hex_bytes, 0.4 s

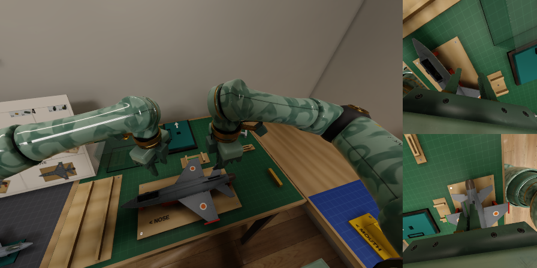R 58 355 251, 1 100 0, 28 0 -96, 3. L -138 394 267, 1 100 0, 40 -1 92, 39. Base. Camera 1287, 0 68 73, 100 0 0

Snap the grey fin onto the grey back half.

7688628EB800800800FFF800800800800800800A53800800800
